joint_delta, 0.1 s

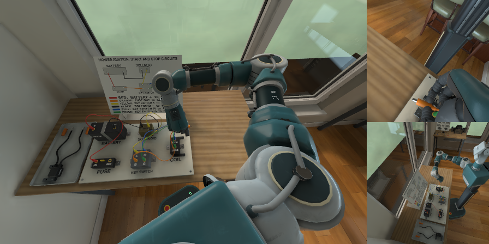R joints 81 51 -91 117 109 -100 -93, 347 -173 173, 7 -25 -97, -96 26 -14, 0, tips 18 36 106, 19 57 108, 7 45 64, -10 43 57, -22 42 51. Torso joints 758. Base. Head -29 57. Camera 114 -37 646, 47 -26 -84, -48 -88 0

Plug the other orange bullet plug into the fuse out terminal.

R528454534487566569602500t501506497i501494497m500500499r500501498l500500500 T496 B500500500 E501500
